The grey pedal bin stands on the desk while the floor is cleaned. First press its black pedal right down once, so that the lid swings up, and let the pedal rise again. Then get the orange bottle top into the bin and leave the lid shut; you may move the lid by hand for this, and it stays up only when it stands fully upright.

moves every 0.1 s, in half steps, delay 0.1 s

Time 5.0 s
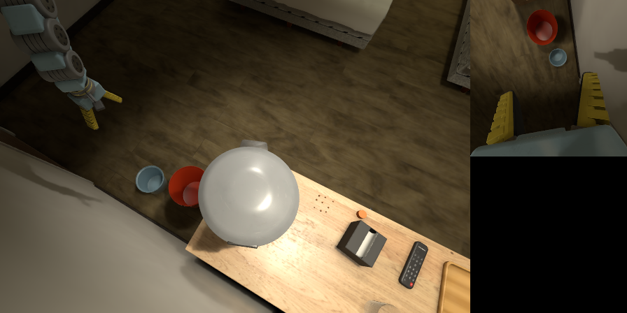C568 R388666356500600500451500413092e381567401

hold
R500496500
R500486500e500486500
R500474500e500474500
R500464500e500464500
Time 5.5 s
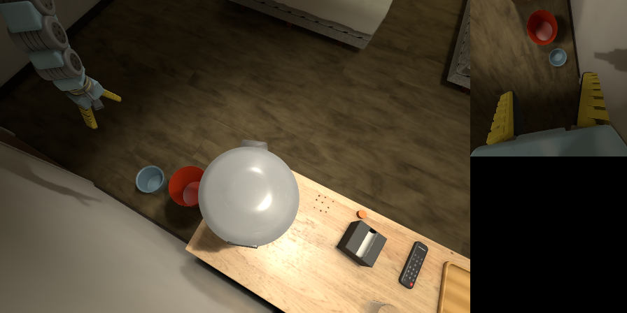C568 R388662356500600500451500413092e381564401

R499454502e499456502
R500450500e499454502
R500458500e500460500
R502464501e500464500
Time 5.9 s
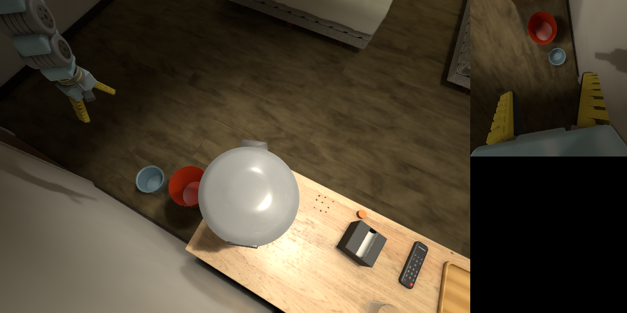C568 R388652356500600500451500413092e381554402

R502464501e501464498
R501460498e500460500
R501460498e500462500
R500464500e500464500
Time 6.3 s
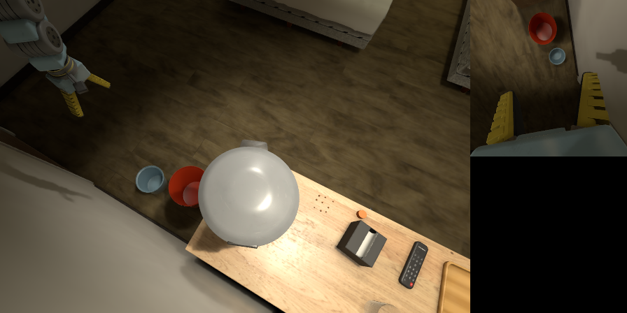C568 R388644356500600500451500413092e381546402

R499466502e500464500
R500464500e500464500
R500464500e500464500
R500464500e500464500
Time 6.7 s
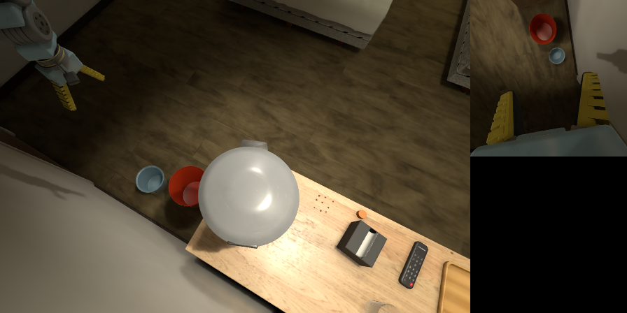C568 R388636356500600500451500413092e381538402

R500464500e500464500
R500466500e501466498
R500474500e501470496
R502486501e501480496
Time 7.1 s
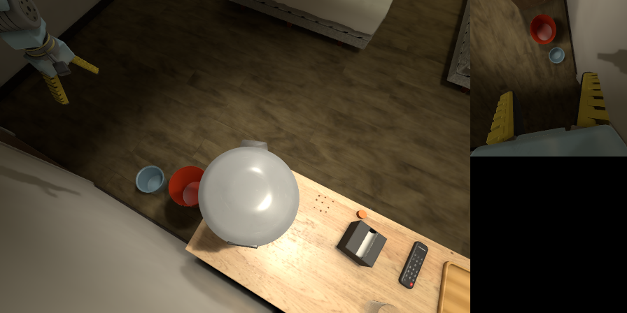C568 R388629356500600500451500413092e381530402

hold
hold
hold
hold
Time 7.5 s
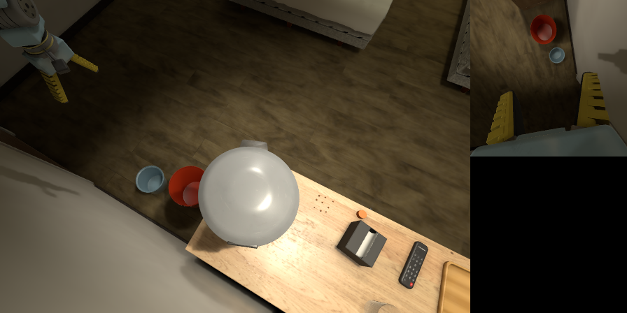C568 R389628356500600500451500413092e381529401

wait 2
B503500498
B506500495
B508500492
B510500490
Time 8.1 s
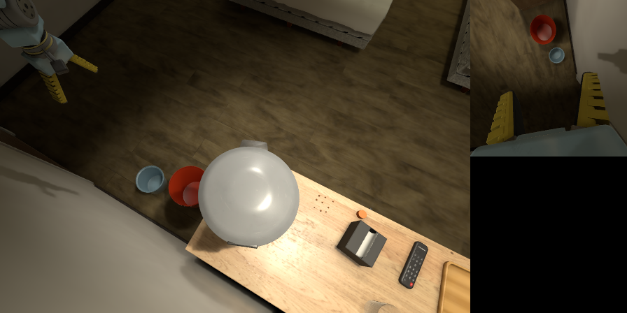C568 R388628355500600500450500413092e381529400

B513500488
B517500486
B519501483
B522501481
